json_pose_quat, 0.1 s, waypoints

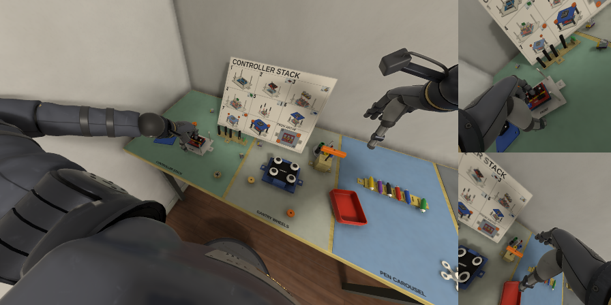R 520 -160 1094, 0 0 -100, 100 0 0, 96, tips 15 -12 123, 21 106 124, 4 106 125, -13 107 122, -28 104 102. L 418 369 865, 5 0 -100, -100 0 -5, 40, tips 15 -8 124, 14 -83 124, 6 -43 74, -10 -40 66, -21 -39 59. Head 27 53. Camera 111 31 1362, 54 27 -80, 45 -89 0
{"right": {"position": [0.520, -0.160, 1.094], "rotation": [0.000, 0.707, 0.707, 0.002], "gripper": 0.096, "thumb": [0.015, -0.012, 0.123], "index": [0.021, 0.106, 0.124], "middle": [0.004, 0.106, 0.125], "ring": [-0.013, 0.107, 0.122], "little": [-0.028, 0.104, 0.102]}, "left": {"position": [0.418, 0.369, 0.865], "rotation": [0.020, -0.706, 0.708, -0.018], "gripper": 0.040, "thumb": [0.015, -0.008, 0.124], "index": [0.014, -0.083, 0.124], "middle": [0.006, -0.043, 0.074], "ring": [-0.010, -0.040, 0.066], "little": [-0.021, -0.039, 0.059]}, "head": [0.471, 0.931]}

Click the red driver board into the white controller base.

{"right": {"position": [0.524, -0.158, 1.093], "rotation": [0.000, 0.707, 0.707, 0.000]}, "left": {"position": [0.415, 0.371, 0.848], "rotation": [0.001, -0.706, 0.708, 0.001], "gripper": 0.038, "thumb": [0.015, -0.012, 0.124], "index": [0.015, -0.080, 0.126], "middle": [0.006, -0.044, 0.074], "ring": [-0.010, -0.040, 0.065], "little": [-0.021, -0.040, 0.059]}, "head": [0.459, 0.932]}
